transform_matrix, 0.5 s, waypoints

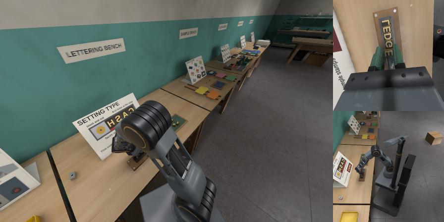R 421 122 97, 21 -49 -85, -91 -41 0, 24. Base. Camera 16 132 731, 68 -31 -66, -42 -91 0
matrix: 0.344 -0.914 0.214 0.421 -0.773 -0.405 -0.489 0.122 0.533 0.003 -0.846 0.097; gripper: 0.024
base: 0.000 0.000 0.000

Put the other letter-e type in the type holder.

matrix: 0.344 -0.915 0.213 0.420 -0.774 -0.404 -0.487 0.124 0.531 0.003 -0.847 0.089; gripper: 0.015
base: 0.000 0.000 -0.001
